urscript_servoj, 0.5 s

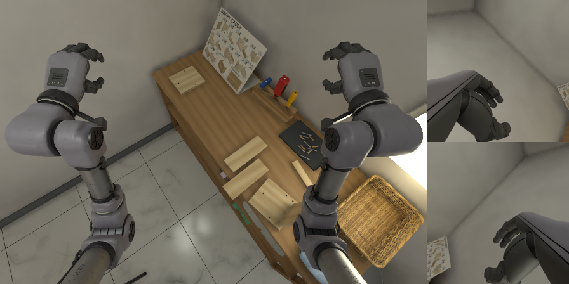R joints 23 9 131 6 -68 0, 582 -293 1358, 74 -3 -67, 67 9 74, 45, tips 15 17 124, 23 77 126, 5 77 125, -14 78 122, -34 78 110. L joints 23 8 131 5 -69 0, 582 294 1358, 74 4 -67, -67 9 -73, 36, tips 15 -21 124, 23 -72 125, 5 -72 125, -13 -72 122, -34 -73 110. Torso joints 626. Base. Head 0 66. Camera 220 0 1716, 41 0 -91, 0 -100 0
servoj([0.3971, 0.1586, 2.2805, 0.1096, -1.1939, 0.0045]) # right
rq_move(135) # right
set_thumb([0.015, 0.017, 0.124]) # right
set_index([0.023, 0.077, 0.126]) # right
set_middle([0.005, 0.077, 0.125]) # right
set_ring([-0.014, 0.078, 0.122]) # right
set_little([-0.034, 0.078, 0.110]) # right
servoj([0.4031, 0.1457, 2.2780, 0.0951, -1.2030, -0.0017]) # left
rq_move(160) # left
set_thumb([0.015, -0.021, 0.124]) # left
set_index([0.023, -0.072, 0.125]) # left
set_middle([0.005, -0.072, 0.125]) # left
set_ring([-0.013, -0.072, 0.122]) # left
set_little([-0.034, -0.073, 0.110]) # left
set_torso([0.626])
set_base([0.000, 0.000, 0.0000])
set_head([0.0000, 1.1498])

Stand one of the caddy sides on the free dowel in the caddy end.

servoj([0.3970, 0.1550, 2.2811, 0.1061, -1.1957, 0.0019]) # right
rq_move(134) # right
set_index([0.023, 0.076, 0.126]) # right
set_middle([0.005, 0.076, 0.125]) # right
servoj([0.4007, 0.1492, 2.2800, 0.0976, -1.2015, 0.0012]) # left
rq_move(161) # left
set_index([0.022, -0.072, 0.125]) # left
set_base([-0.036, -0.103, -0.2632])
